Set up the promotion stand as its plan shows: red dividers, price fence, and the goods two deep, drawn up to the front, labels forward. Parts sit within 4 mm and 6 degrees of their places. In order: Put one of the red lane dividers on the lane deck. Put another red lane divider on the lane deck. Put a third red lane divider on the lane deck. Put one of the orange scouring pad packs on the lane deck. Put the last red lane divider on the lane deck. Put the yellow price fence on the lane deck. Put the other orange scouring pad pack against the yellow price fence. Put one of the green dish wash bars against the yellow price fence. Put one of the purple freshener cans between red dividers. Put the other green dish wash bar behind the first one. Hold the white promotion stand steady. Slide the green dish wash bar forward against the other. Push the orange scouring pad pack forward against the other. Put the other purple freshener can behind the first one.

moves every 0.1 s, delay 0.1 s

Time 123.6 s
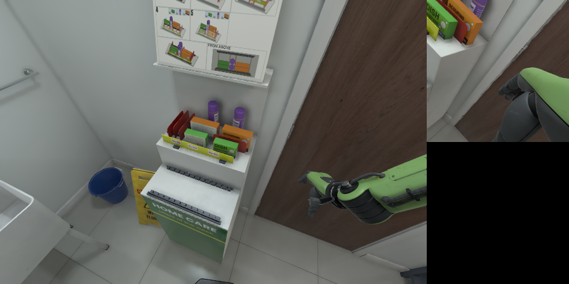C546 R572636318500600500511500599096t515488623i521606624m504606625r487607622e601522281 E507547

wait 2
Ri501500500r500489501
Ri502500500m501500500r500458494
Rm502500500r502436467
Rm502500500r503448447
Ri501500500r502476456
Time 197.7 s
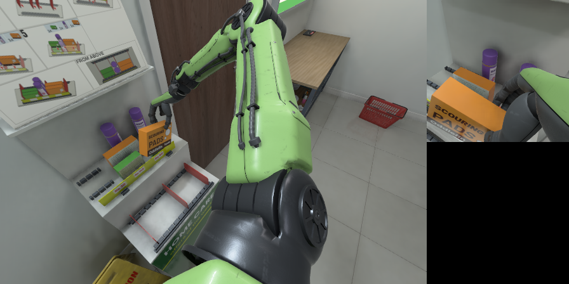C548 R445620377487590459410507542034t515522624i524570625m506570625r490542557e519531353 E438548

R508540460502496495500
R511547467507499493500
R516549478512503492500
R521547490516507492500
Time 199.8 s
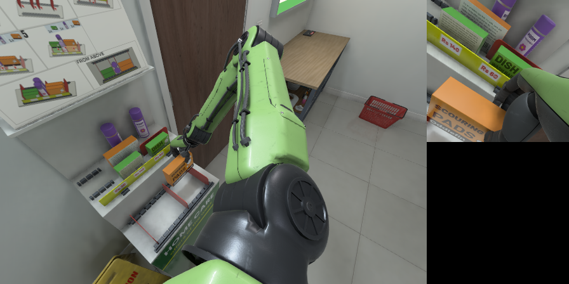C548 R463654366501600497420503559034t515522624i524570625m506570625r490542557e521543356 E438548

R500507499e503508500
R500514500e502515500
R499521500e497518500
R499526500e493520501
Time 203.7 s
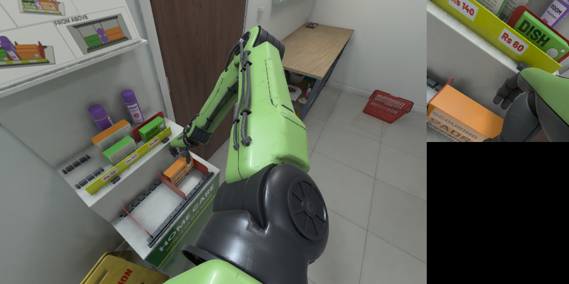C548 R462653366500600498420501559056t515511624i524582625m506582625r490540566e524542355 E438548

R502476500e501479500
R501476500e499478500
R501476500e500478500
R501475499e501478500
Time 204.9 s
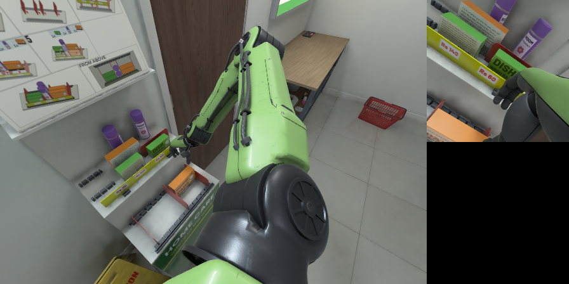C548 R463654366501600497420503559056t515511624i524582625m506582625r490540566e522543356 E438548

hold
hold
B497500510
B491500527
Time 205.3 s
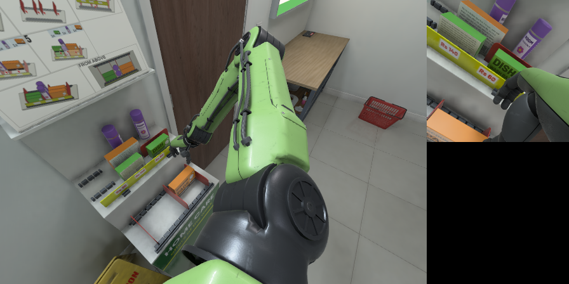C548 R463654366501600497420502559056t515511624i524582625m506582625r490540566e522543355 E438548

R499499499 B485499545
B482499555
B482499556
B485499547
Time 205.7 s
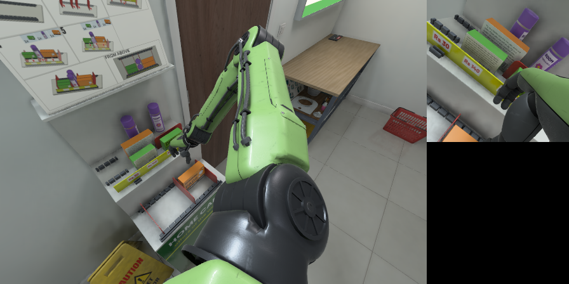C548 R462653366501600497420502559056t515511624i524582625m506582625r490540566e524543356 E438548

B490500531
hold
R501501501
hold
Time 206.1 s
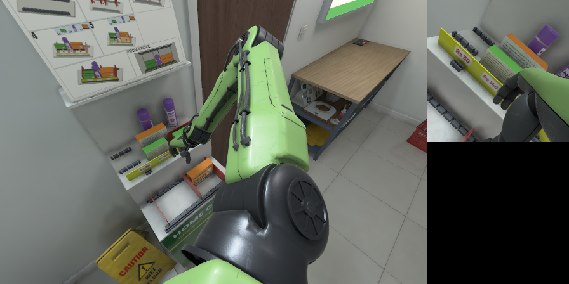C548 R462653366501600497420503559056t515511624i524582625m506582625r490540566e522543356 E438548

hold
hold
hold
hold
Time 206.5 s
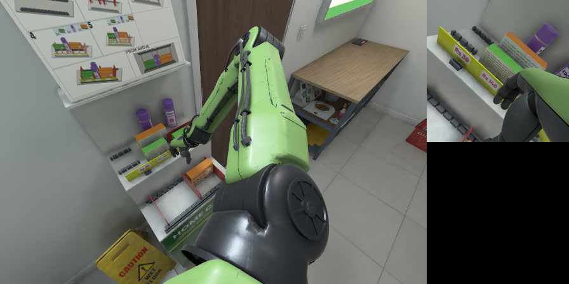C548 R462653366501600497420502559056t515511624i524582625m506582625r490540566e522543356 E438548

hold
R492492510502501502500t500506500i500494500m500494500
R485484521503501503500t500512500i500488500m500488500
R481480530505501504500t500512500i500488500m500488500
R481478535506502503500t500511500i500490500m500493500
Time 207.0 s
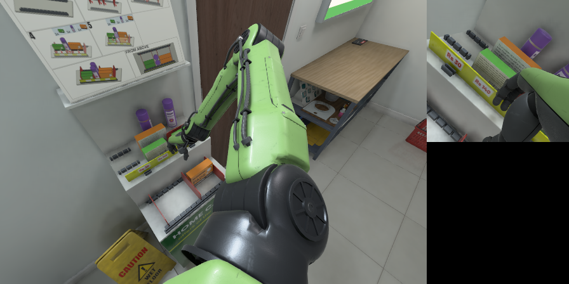C548 R459650370498600499420499560046t515516624i524577625m506577625r490540566e521542355 E438548

R484478539507502503500t500503500i500496500m500495500
R488479542508502501500t500503500i500497500
R493482545509503500500m500499500
R499487546509504498500t501509498i499495499m500496499r500500498
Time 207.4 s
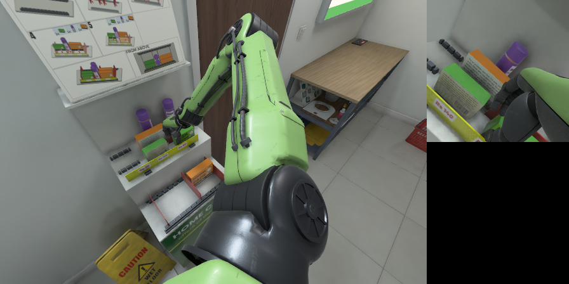C548 R452641387495599510422490562028t515524624i524568625m506568625r490540566e516537355 E438548

R506493547508504497500t500503499i500499500m500499500r499500500
R514497546507505496500t501509498i499496499m500495499r500500498
R523502543506506496500t499497501i500502501m500501501r500500501
R529505539504507497500
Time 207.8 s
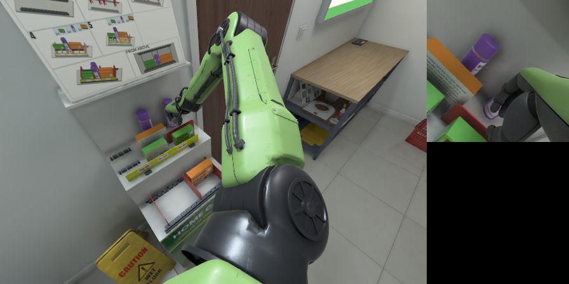C548 R456637411501598522426486566017t516532623i523564625m506564625r490540565e511538355 E438548

R527506529502507498500
R521505518501505499500
R511502508t500499500m500501500
R503501502
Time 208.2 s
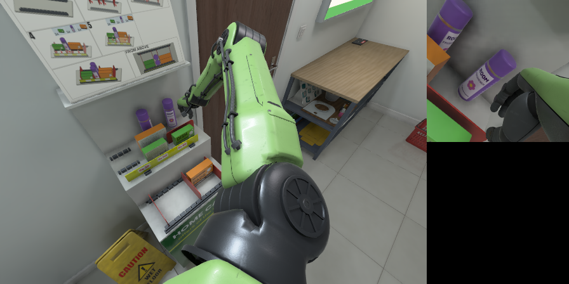C548 R466639422505597524432486572024t515527624i523566626m506566626r490540566e512542356 E438548

R500500500
R500500500500500500500
hold
R500501500
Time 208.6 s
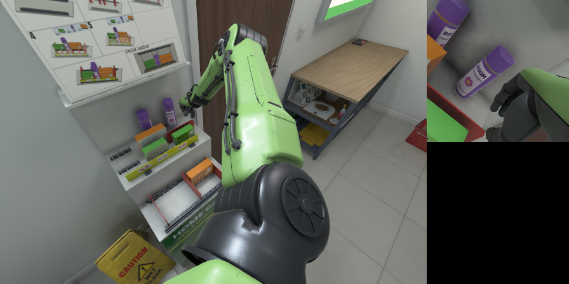C548 R467639422506597524432486572025t515527624i523566626m506567626r490540566e513542356 E438548

R500505499e499505500
R499513499e500513500
R499521500e498520500
R500524501e497523500
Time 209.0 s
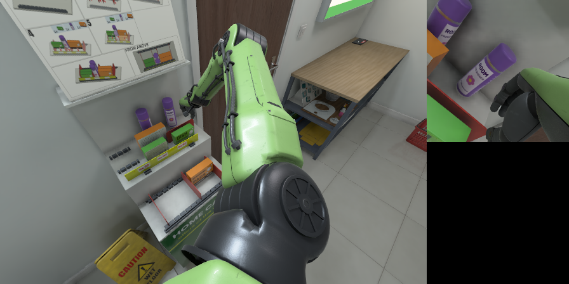C547 R467640422506597524432486572025t515527624i523566626m506567626r490540566e512543356 E438548

R500523501e499522500
R500517500e501518500
R500508500e501509500
hold
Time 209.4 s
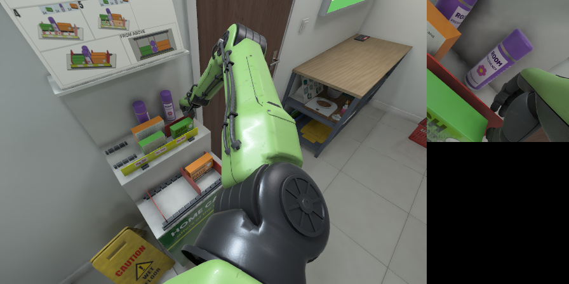C548 R467640422506597524432486572025t515527624i523566626m506567626r490540566e512542356 E438548

R500499499
hold
hold
Rt500502500i500497500m500497500
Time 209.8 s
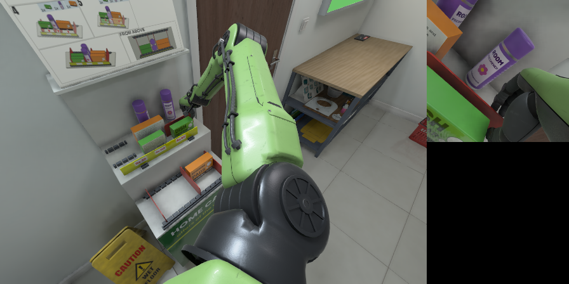C548 R467639422506597524432486572025t515527624i523566626m506567626r490540566e512542356 E438548

Rt500505500i500494500m500494500
hold
Rt500504500i500494500m500494500
Rt500504500i500494500m500494500
Rt500504500i500494500m500494500
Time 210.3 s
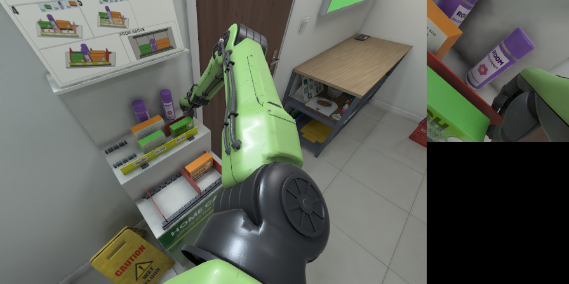C548 R467639422506597524432486572013t515532624i523559626m506560626r490540566e512542356 E438548

Rt500504500i500494499m500494499
Rt500504500i500494499m500494499
Rt500504500m500495500
Ri500497500
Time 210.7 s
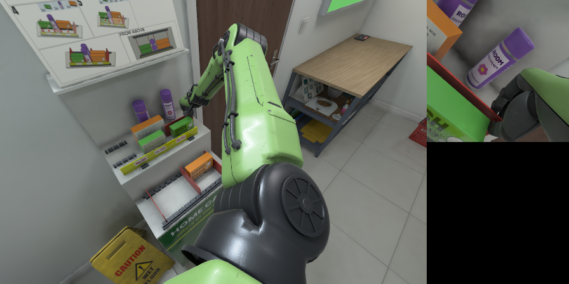C548 R467639422506597524432486572002t515536624i524553625m506553625r490540566e512542356 E438548

Rt501506498i499498499m500499499r500500499
Rt502514494i498495497m499495496r500500497
Rt502520492i498492496m499492495
Rt502518493m499492495r500500497
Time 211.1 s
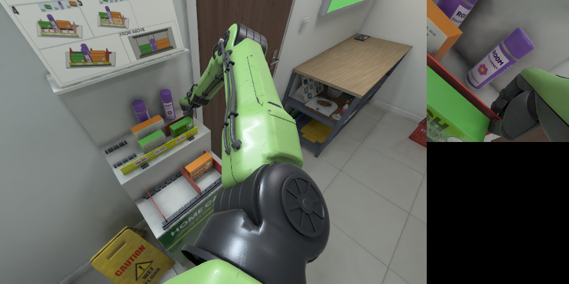C548 R467639422506597524432486572000t515538624i523552625m506552625r490540565e512542356 E438548

Ri498491496m499491495r500500497
hold
Rr500500497
hold
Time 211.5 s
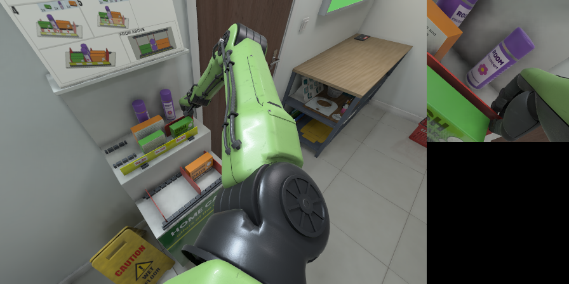C548 R467639422506597524432486572000t515539624i523552625m506552625r490540561e512542356 E438548

R500496500r500501497e499496500
R500489500e499489500
R500480499e501482500
R500474498r500501498e504477500
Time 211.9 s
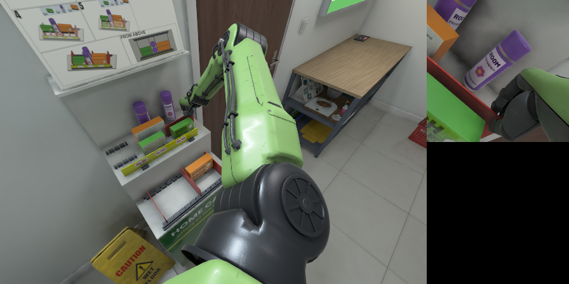C548 R467639422506597524432486572000t515539624i523552625m506551624r490541558e513542356 E438548

R500472499e506476500
R500473499e504477500
R500476499e501478500
R500482499e496479500
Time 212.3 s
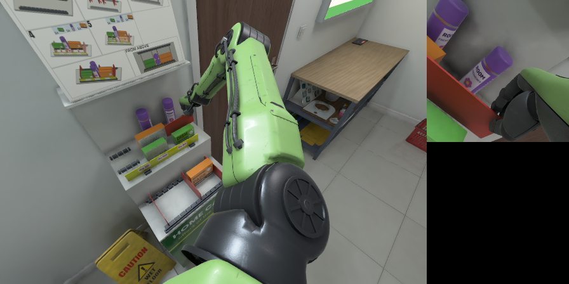C548 R467638422505597525431485571000t515539624i523552625m506551624r490542556e514541356 E438548

R499489499e493486500
R499496500
hold
hold
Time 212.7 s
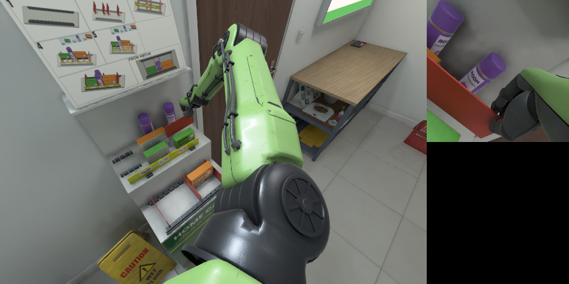C548 R467640422506597524432486572000t515539624i523552625m506551624r490542556e512542356 E438548

hold
R499498499500499500500
R493493496499496501500
R487487493497493501500
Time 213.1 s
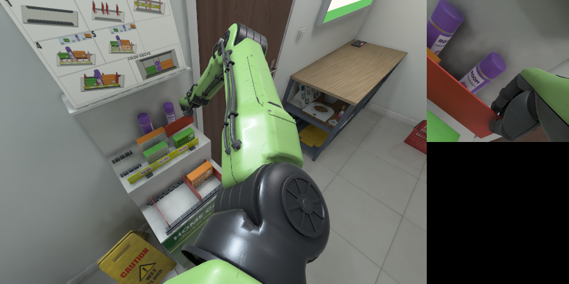C548 R466639422505597524431486571000t515539624i523552625m506551624r490542556e512542356 E438548

R483485487496488500500
R481485480496483499500
R481488474496480498500
R483492471496479497500
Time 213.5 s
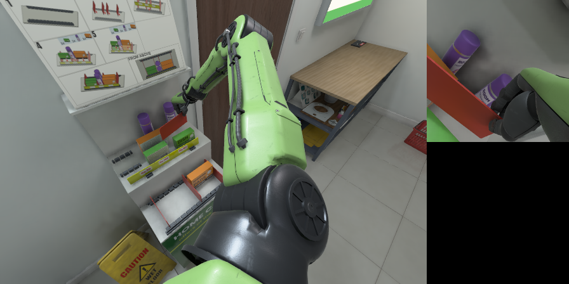C548 R458633413502598519415491553000t515539624i523552625m506551624r490542556e515537355 E438548

R485495469497479496500
R487497469498479497500
R490498468498478497500
R492499467498478497500
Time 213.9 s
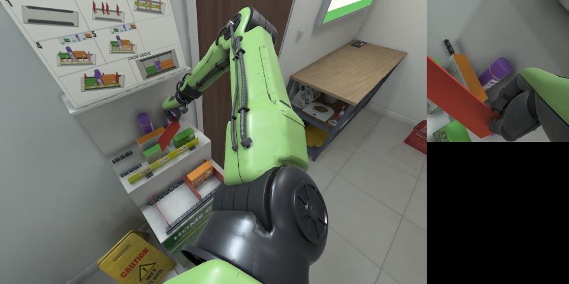C548 R453631402502599517404497527000t515539624i523552625m506551624r490542556e516535354 E438548

R493500467499478498500
R494499467499478498500
R495499467499478499500t501517493m500492496r499501500
R496499466499478500500
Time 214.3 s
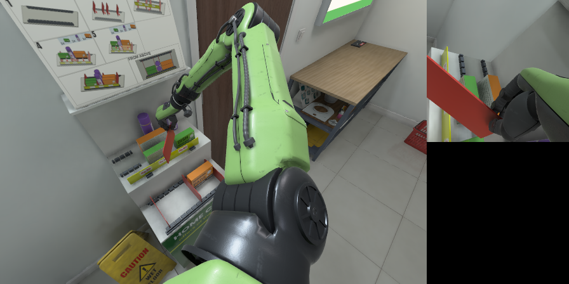C548 R449631386500599516401501490000t515539624i523552625m506551624r490542556e516533354 E438548

R497498466499479500500
R498497467498479501500
R499495468498478502500
R499494469498479503500
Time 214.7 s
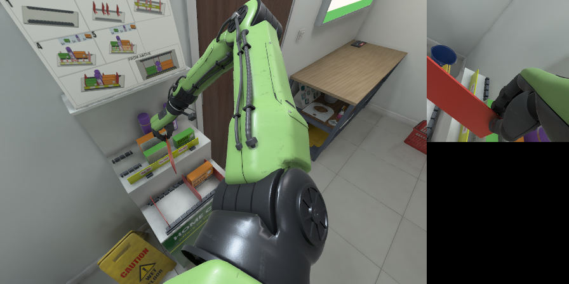C548 R448630371493599513409499458000t515539624i523552625m507551624r489543556e517532354 E438548

R499492470498480504500
R500491473498482505500
R501491479498486504500
R501493485498490503500
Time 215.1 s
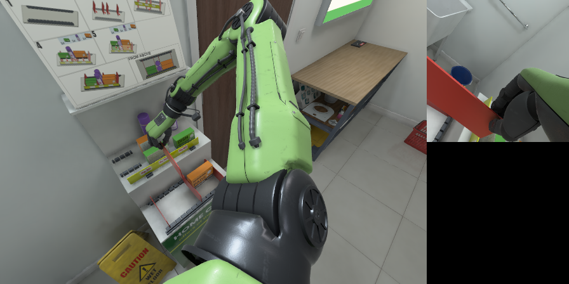C548 R447627360484598508424493436000t515539624i523552625m507551624r489543556e519531353 E438548

R501496492
R500499498499498501500
hold
hold
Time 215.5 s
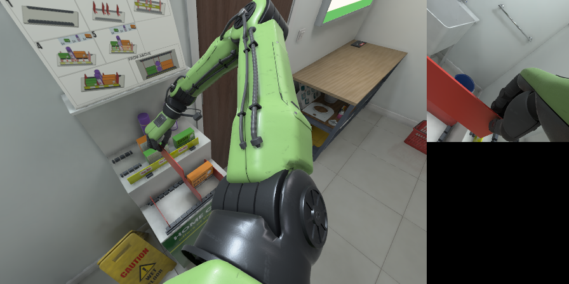C548 R447626358482598506427490432000t515539624i523552625m507551624r489543556e520531353 E438548

hold
hold
R500499499
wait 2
R500500499500500499500
R500502499
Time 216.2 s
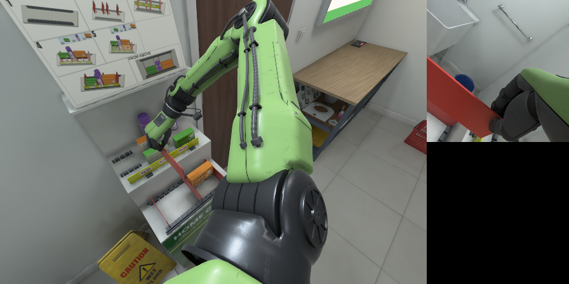C548 R447626357482598506427490432000t515539624i523552625m507551624r489543556e519531353 E438548

R500506499e500506500
R499511500e501512500
R499515500e500516500
R499518501e500519500
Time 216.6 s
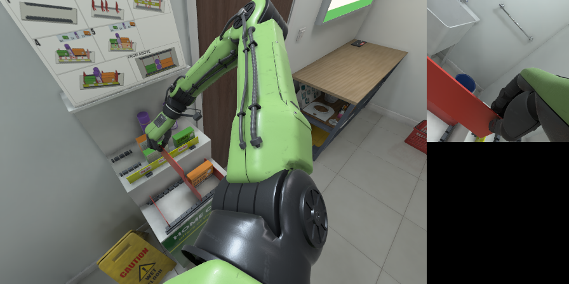C548 R447626357482598506427491432000t515539624i523552625m507551624r489543556e519532353 E438548

R500523500e501522500
R500526500e501524500
R500528499e501524501
R499526500e501523500
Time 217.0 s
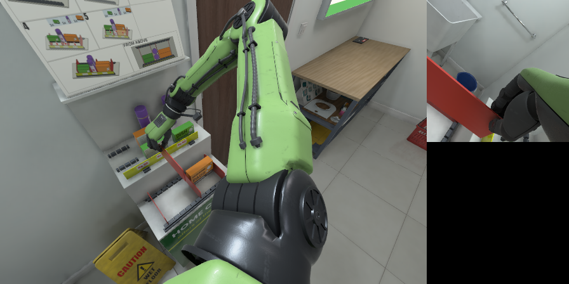C548 R448627357482598506427491432000t515539624i523552625m507551624r489543556e519533353 E438548

R498523500e500522500
R498522500e500522500
R498524500e501522500
R499524500e501523500
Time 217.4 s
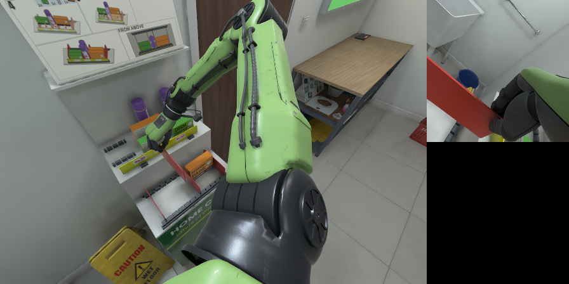C548 R448627357483598507427492432000t515539624i523552625m507551624r489543556e519532353 E438548

R499523500e501523500
R498523500e501522500
R498523500e500522500
R498523500t502517494i498492497m498491495e500522500
